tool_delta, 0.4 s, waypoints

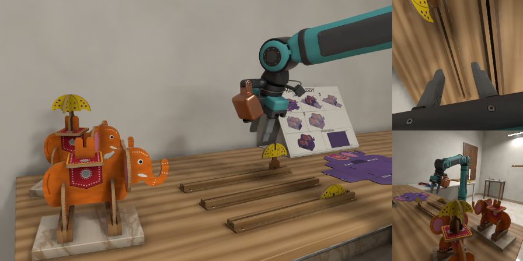R 182 182 886, -12 95 28, 43 30 -85, 44. Camera 348, 0 20 98, 100 -2 0

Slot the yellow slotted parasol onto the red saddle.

R618445551467498497500
